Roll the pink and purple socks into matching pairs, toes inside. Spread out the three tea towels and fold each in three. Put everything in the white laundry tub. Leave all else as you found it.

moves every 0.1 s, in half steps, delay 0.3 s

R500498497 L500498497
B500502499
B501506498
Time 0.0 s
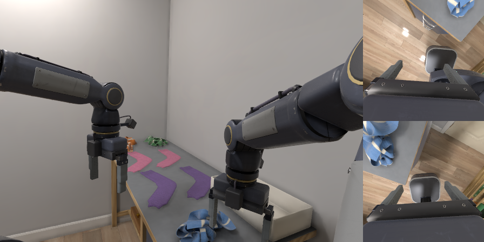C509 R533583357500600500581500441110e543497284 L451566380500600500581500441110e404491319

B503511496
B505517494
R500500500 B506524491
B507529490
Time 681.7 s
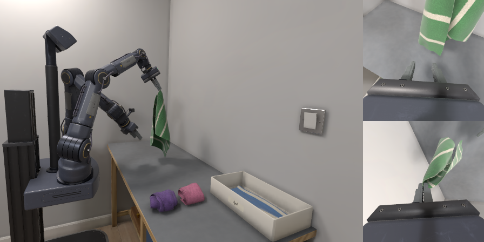C509 R464502579553581527416554505002e396493506 L436576562541569559581502441044e348490540

R495500516505508504500 L525502503509480491500
R496500512505506504500 L519502504506486495500
R497498508504504501500 L510502503505492496500
R496498505 L504500501502496497500
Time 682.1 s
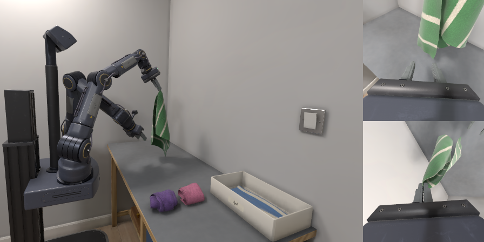C509 R464502583553581526415552512002e397495511 L442577563536563569588501453044e356497529

R496498502500502500500
hold
hold
hold
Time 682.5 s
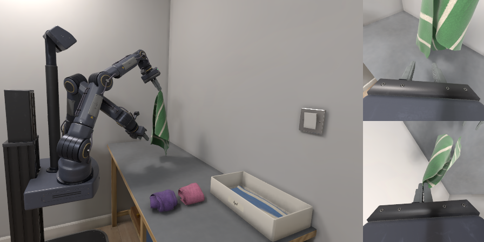C509 R464502584553581527415551514002e397495512 L444578563534561572590500457044e359499526

hold
hold
R497498500
hold
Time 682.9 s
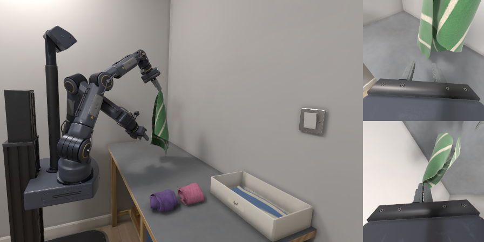C509 R464502584553581526415551514002e397495512 L444578563534561571590500457044e359499527

hold
hold
hold
hold
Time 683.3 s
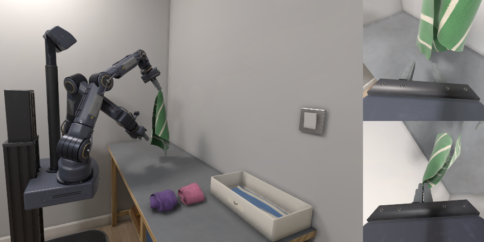C509 R464502584553581526415551514002e397495512 L444578563534561571590500457044e359499527

hold
hold
hold
hold
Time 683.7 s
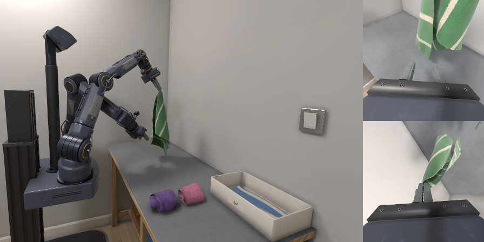C509 R464502584553581526415551514002e397495512 L444578563534561571590500457044e359499527

hold
hold
hold
hold
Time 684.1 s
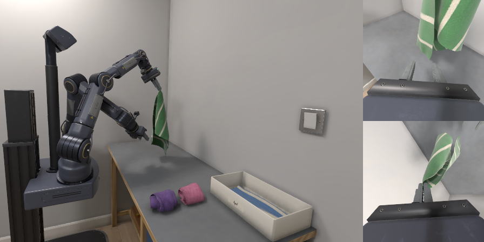C509 R464502584553581526415551514002e397495512 L444578563534561571590500457044e359499527

hold
hold
hold
hold
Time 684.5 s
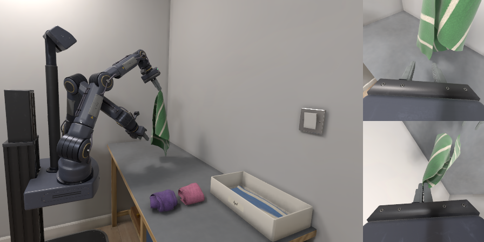C509 R464502584553581526415551514002e397495512 L444578563534561571590500457044e359499527

hold
hold
hold
hold
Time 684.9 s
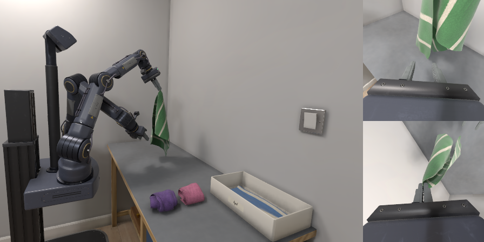C509 R464502584553581526415551514002e397495512 L444578563534561571590500457044e359499527

hold
hold
hold
hold
hold
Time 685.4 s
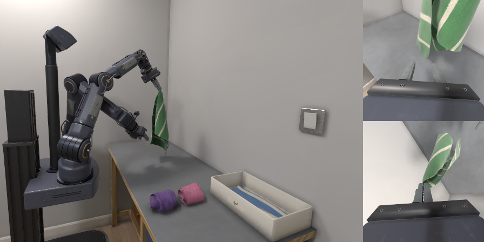C509 R464502584553581526415551514002e397495512 L444578563534561571590500457044e359499527

hold
hold
hold
hold
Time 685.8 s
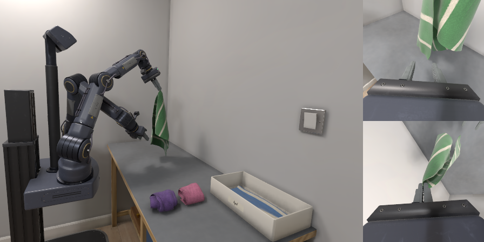C509 R464502584553581526415551514002e397495512 L444578563534561571590500457044e359499527

hold
hold
L503500502501500498500
L507504507504500498500
L512508511508500496500e520510497
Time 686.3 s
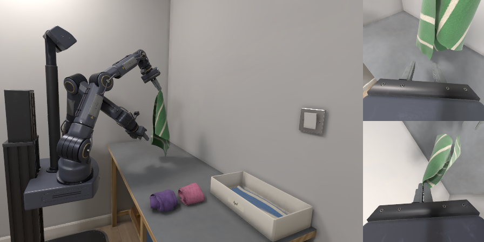C509 R464502584553581526415551514002e397495512 L444578563534561571590500457044e359499527

L515510516511502495500e526510502
L519512518512502494500e529512501
L518514520512502494500e530514499
L516514522509502494500e526516494
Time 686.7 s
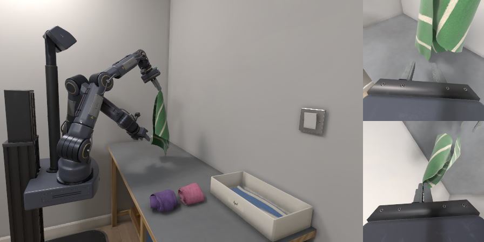C509 R464502584553581526415551514002e397496512 L447580565536556574590500456044e362501526

L515514523508500496500e523516489
L514514522504500498500e521516491
L512514524e517516490
L510514524e514514491
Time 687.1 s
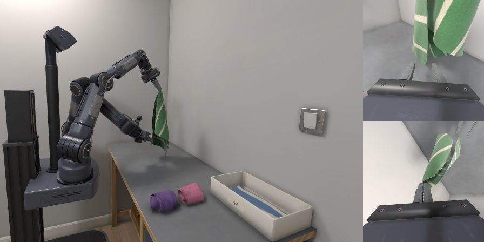C509 R464502584553581526415551514002e397496512 L451583570538549578590500456044e368504525

L508512523e514516488
L506508519
L503506512
hold
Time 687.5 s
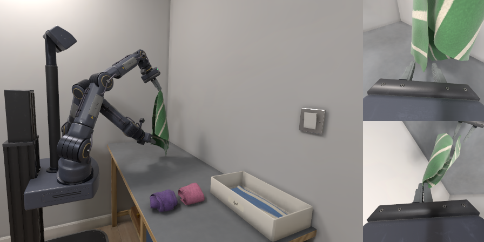C509 R464502584553581526415551514002e397495512 L453586576539549578590500456044e371507522

L499500502
hold
hold
hold
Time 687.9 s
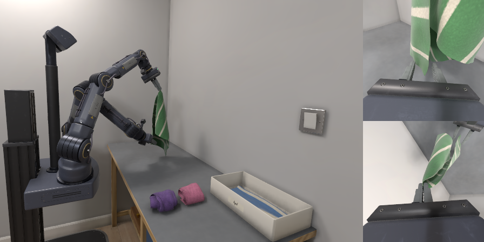C509 R464502584553581526415551514002e397495512 L454587577539549578590500455044e372508522

L498498499500500500460
L498498499501500498460
L498498499501500498460
L497498500500500500460
hold
L497500500
hold
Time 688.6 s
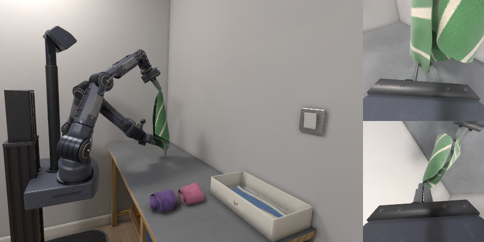C509 R464502584553581526415551514002e397495512 L454587577539548578590500455011e372508522

hold
hold
hold
hold
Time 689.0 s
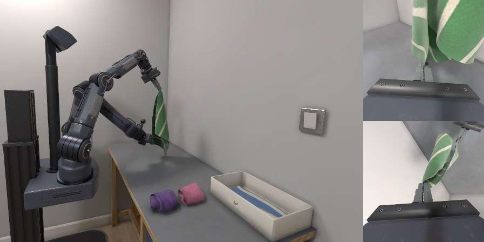C509 R464502584553581526415551514002e397495512 L454587577539549578590500455002e372508522

hold
hold
hold
hold
hold
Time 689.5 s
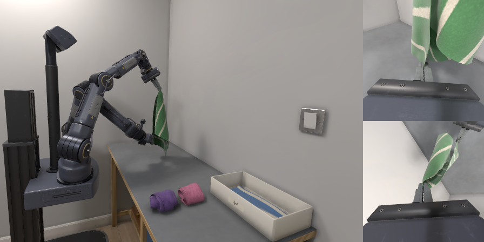C509 R464502584553581526415551514002e397495512 L454587577539549578590500455002e372508522

hold
hold
hold
R498498499498498499500 L494496495497504500500
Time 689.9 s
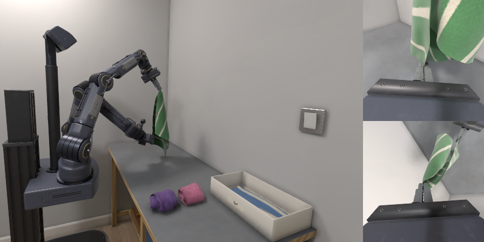C509 R464502584553581526415551514002e397495512 L454587577539549578590500455002e372508522

R500498497498496499500 L489492492494508501500e480488500
R501498496498492496500 L481486489492512501500e464482499
R505500494498490496500 L477484484488514503500e453474503
R507500493496488495500 L472480480485518504500e447466516
R509500494496488495500 L472478480483520503500
